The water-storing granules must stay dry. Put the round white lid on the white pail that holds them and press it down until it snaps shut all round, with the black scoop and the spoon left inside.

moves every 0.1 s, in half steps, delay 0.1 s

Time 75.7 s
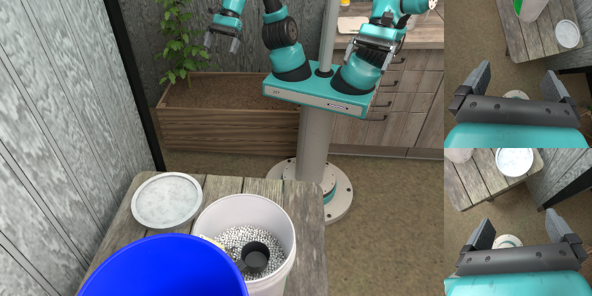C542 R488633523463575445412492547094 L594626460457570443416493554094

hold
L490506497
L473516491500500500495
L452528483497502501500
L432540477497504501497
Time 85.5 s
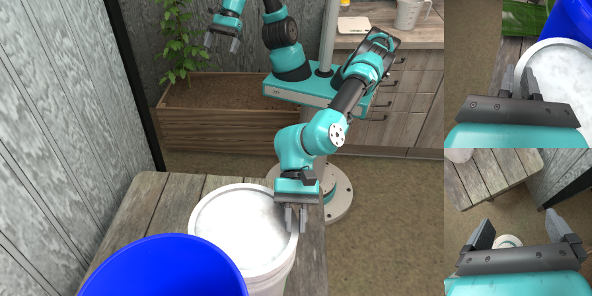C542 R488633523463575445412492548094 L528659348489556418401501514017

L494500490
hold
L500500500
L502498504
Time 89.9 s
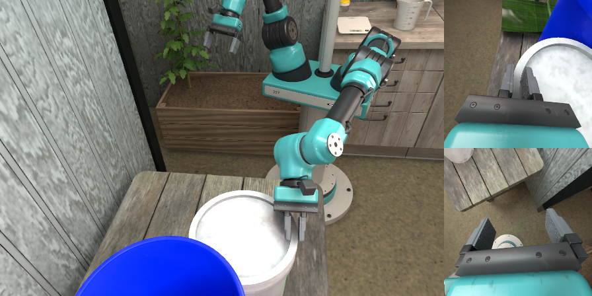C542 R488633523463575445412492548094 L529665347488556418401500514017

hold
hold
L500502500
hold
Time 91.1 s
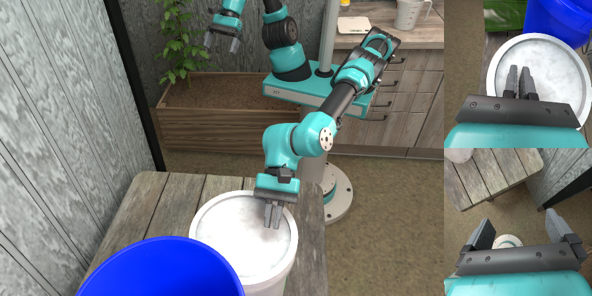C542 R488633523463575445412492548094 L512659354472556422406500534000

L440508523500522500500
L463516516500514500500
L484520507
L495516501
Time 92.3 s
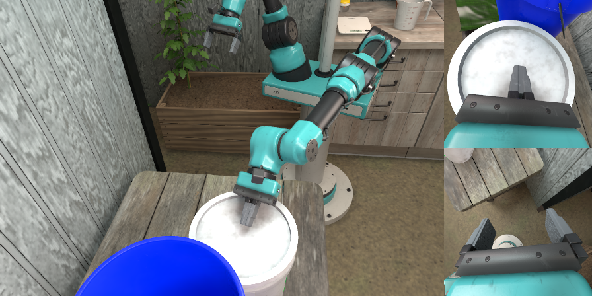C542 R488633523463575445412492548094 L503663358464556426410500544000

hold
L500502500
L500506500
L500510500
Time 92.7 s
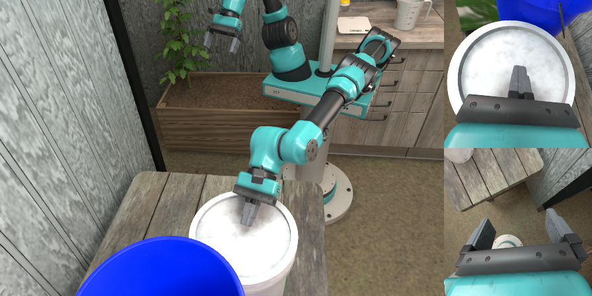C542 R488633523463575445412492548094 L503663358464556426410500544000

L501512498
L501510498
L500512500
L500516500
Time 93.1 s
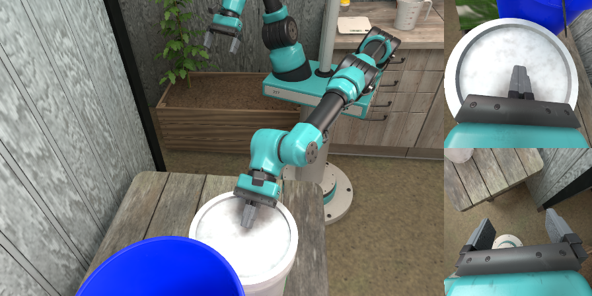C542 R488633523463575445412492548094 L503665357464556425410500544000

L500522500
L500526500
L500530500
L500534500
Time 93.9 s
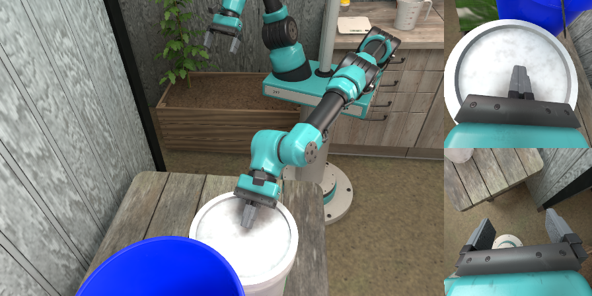C542 R488633523463575445412492548094 L503665357463554424410499544000

L500502500504500498500
hold
hold
hold
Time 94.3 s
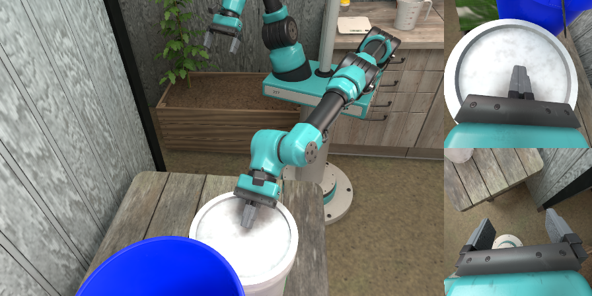C542 R488633523463575445412492548094 L503665357463555425410500544000

hold
hold
L501484503503502499510
L504462509504502498521
L512440523501500498500
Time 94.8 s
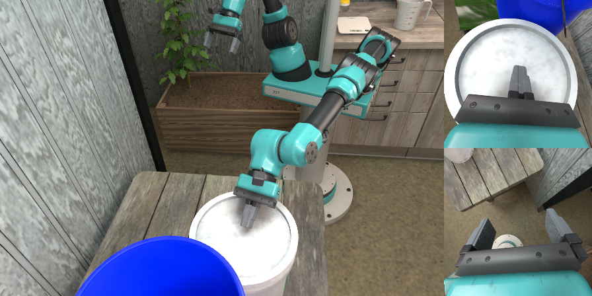C542 R488633523463575445412492548094 L503663358463556426410500545005

L518434541500500500530
L529438558
L537452572500500500530
L537456575
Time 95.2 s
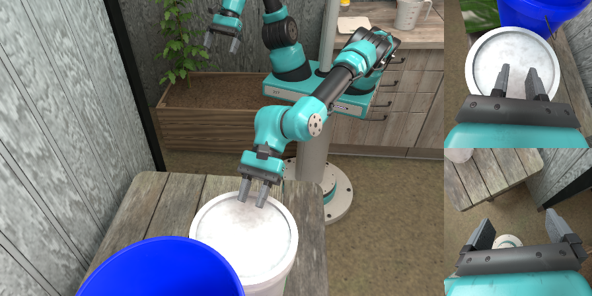C542 R488633523463575445412492547094 L508650368463556426410500544041

L536458577501500498528
L537460572
L533464566503500499517
L526474550
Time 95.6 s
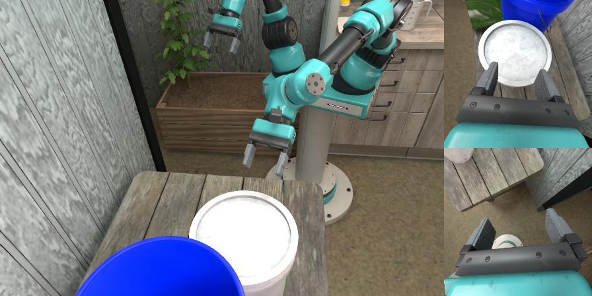C542 R488633523463575445412492547094 L516641384463555425410500545077

L515482534
L507492516
hold
hold
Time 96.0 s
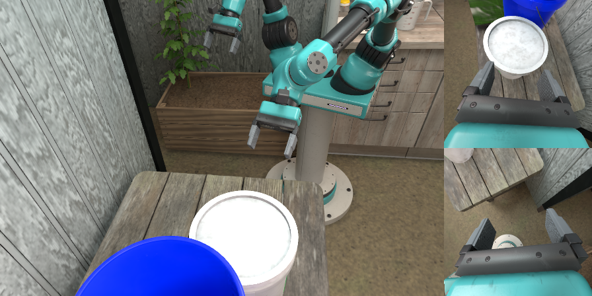C542 R488633523463575445412492548094 L519637391463556426410500544080

hold
L500500500
hold
hold
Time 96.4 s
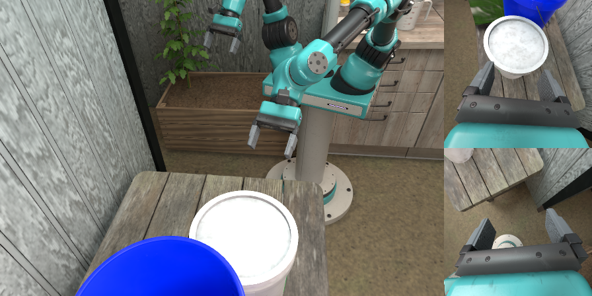C542 R488633523463575445412492548094 L519637391463556426410500544080

hold
hold
hold
hold
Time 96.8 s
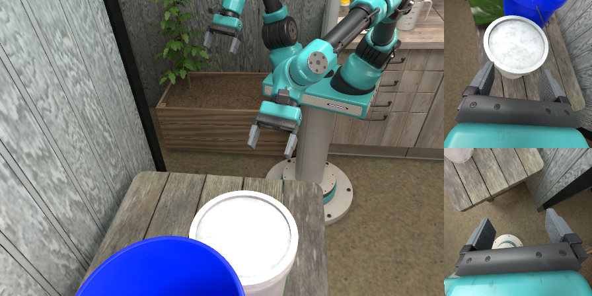C542 R488633523463575445412492548094 L519637391463556426410500544080

done
